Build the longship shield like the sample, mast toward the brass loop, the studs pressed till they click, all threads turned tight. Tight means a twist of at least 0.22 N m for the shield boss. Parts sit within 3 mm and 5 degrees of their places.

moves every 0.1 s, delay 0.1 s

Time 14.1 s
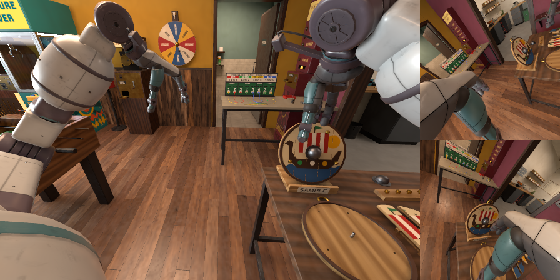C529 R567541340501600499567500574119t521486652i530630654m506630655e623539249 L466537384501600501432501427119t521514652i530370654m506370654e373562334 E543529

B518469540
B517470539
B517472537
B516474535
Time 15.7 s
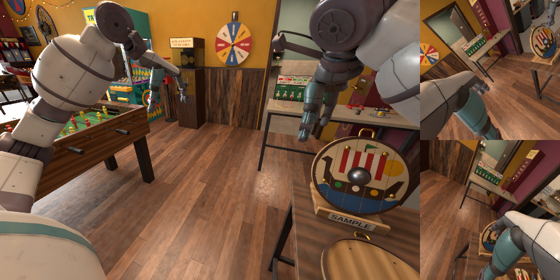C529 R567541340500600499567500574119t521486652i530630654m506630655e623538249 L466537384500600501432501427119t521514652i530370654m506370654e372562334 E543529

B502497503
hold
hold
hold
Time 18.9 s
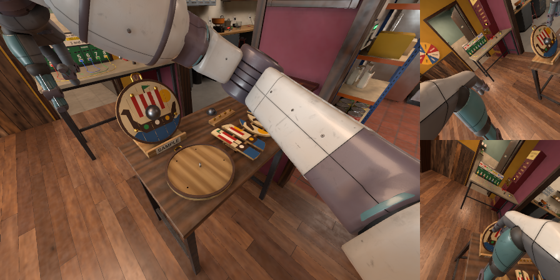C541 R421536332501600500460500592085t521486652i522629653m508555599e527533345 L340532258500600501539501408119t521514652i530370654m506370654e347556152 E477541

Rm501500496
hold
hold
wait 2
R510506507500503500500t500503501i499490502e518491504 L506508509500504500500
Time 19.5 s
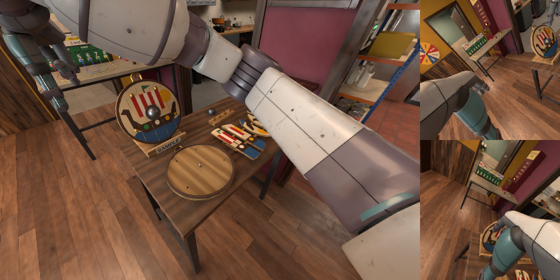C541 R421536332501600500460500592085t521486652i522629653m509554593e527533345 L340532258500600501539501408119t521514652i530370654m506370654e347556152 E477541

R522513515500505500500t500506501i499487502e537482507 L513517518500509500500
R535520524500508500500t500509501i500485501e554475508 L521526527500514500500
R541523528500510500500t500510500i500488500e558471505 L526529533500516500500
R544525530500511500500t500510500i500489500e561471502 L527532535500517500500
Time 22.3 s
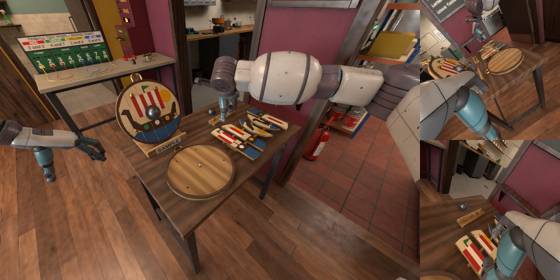C541 R526600404500600499547500588033t523522637i524595638m509554593e618539332 L393600331500600500423500436119t521514652i530370654m506370654e347505215 E477541

R543527528501510500500
R543527529500511500500
R543526529500511499500
R543526529501511499500e505507496
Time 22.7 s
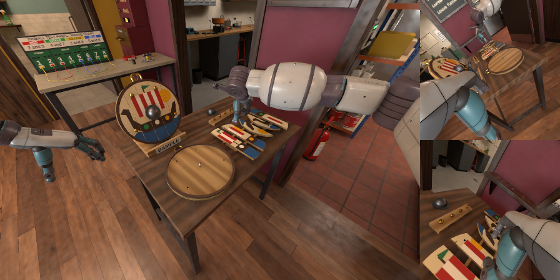C541 R543610416500600499560501580033t523522637i524595638m509554593e622544329 L393600331500600501423500436119t521514652i530370654m506370654e347505215 E477541

R542527528501510500500e504506497
R540527527501509500500e502508498
R529528519501507500500e499510500 L500501500
R515525511501504500500
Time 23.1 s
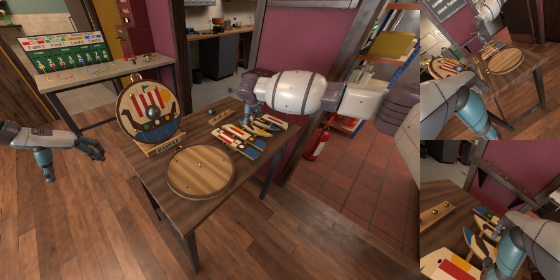C541 R559622426500600499570501572033t523522637i524595638m509554593e623548329 L393600331500600501423500436119t521514652i530370654m506370654e347505215 E477541

R504518503
hold
hold
hold
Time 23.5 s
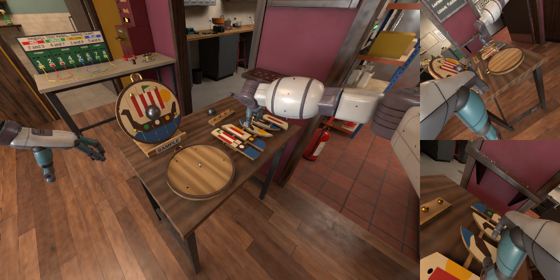C541 R560626427500600499571500571033t523522637i524595638m509554593e623549329 L393600331500600500423500436119t521514652i530370654m506370654e347505215 E477541

R500509500
R499516500500501500500
R499518499
R499512500
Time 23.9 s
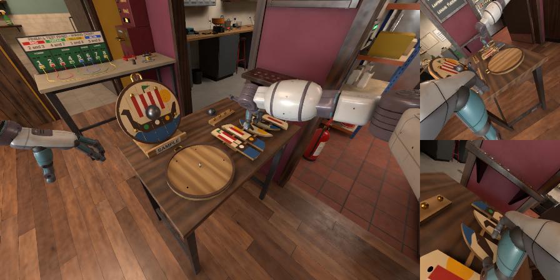C541 R560631427500600499571500570033t523522637i524595638m509554593e622551329 L393600331500600500423500436119t521514652i530370654m506370654e347505215 E477541

R499507500
R499505500
hold
hold
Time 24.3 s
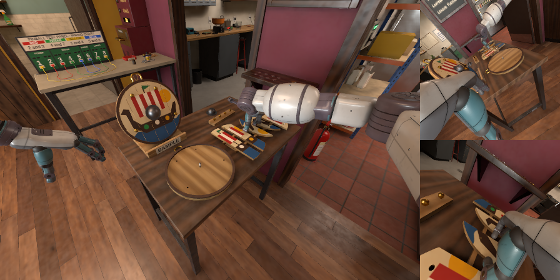C541 R560633427500600500571500570033t523522637i524595638m509554593e621553329 L393600331500600500423500436119t521514652i530370654m506370654e347505215 E477541

hold
Rt501502496i501498497
Rt501505496i501494497
hold
Rt500504499i500495500
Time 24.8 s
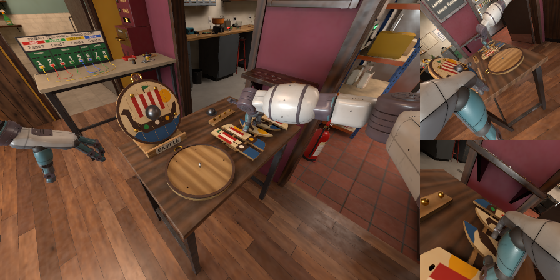C541 R560633427500600500571500570029t524524634i525592635m509554593e621553329 L393600331500600500423500436119t521514652i530370654m506370654e347505215 E477541

Rt500504500i501495498m500500499
Rt500510499i502489496m500500496
Rt501515497i503484494
Rm500500496
Rt501516495m500500496
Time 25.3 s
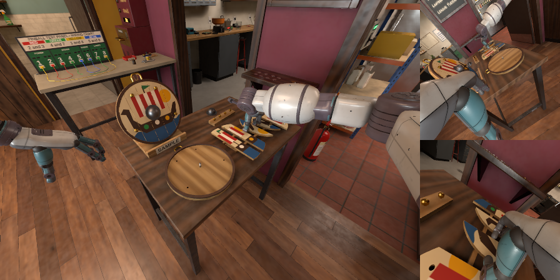C541 R560633427500600500571500570029t524524635i525592635m509554589e621552329 L393600331500600500423500436119t521514652i530370654m506370654e347505215 E477541

Rm500500496
R500500500m500500496
R500498500m500500496
R500495500
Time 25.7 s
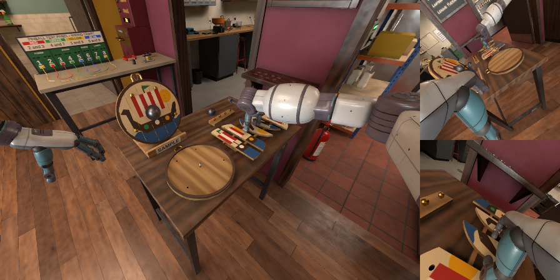C541 R560633427500600499571500570029t525524635i525592635m509554584e622552329 L393600331500600500423500436119t521514652i530370654m506370654e347505215 E477541

R500484500m500500496e502491500
R499473498500498500500
R492469492500486500500
R486474484500473500500m500501498
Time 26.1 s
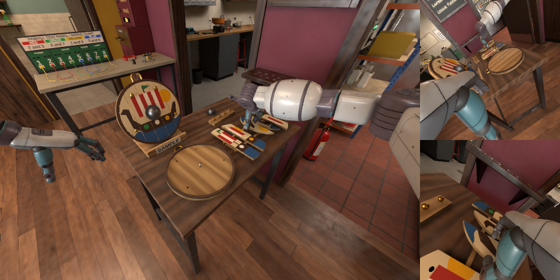C541 R559625426500600500569500572029t525524635i525592635m509555580e624549328 L393600331500600500423500436119t521514652i530370654m506370654e347505215 E477541

R481484480500464500500
R479493478500460500500e528492479
R478500476500458500500e526493479
R478500476500458501500e523495480
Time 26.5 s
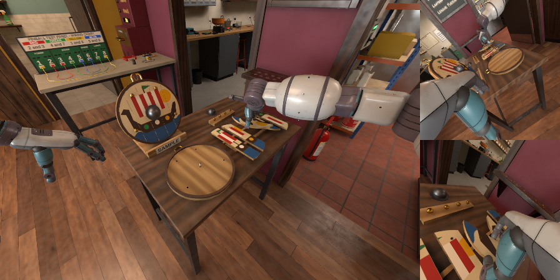C541 R551620418502600500525500597030t525524635i525592635m509556578e635545320 L393600331500600501423500436119t521514652i530370654m506370654e347505215 E477541

R477500476500458501500e520496482
R477500476499458501500
R478500477499458501500
R479499478499459502500
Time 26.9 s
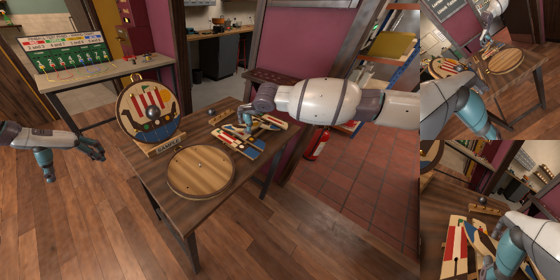C541 R543620409502600500473500596030t525524635i525592635m509556578e640544315 L393600331500600500423500436119t521514652i530370654m506370654e347505215 E477541

R480501479499460502500
R479500479499461501500
R479500480500462501500e494499506
R478500479499462501500
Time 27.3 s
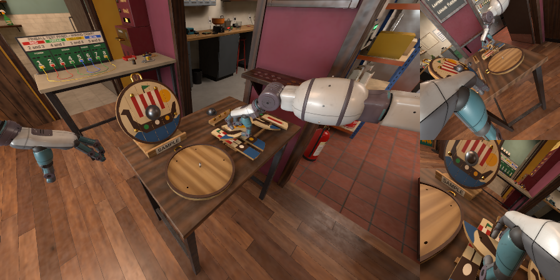C541 R533620399501600501421501561030t525524635i525592635m509556578e641544314 L393600331500600500423500436119t521514652i530370654m506370654e347505215 E477541

R479500479499461501500
R478501477499459501500
R477501477499458500500
R476500477498458500500e472506523
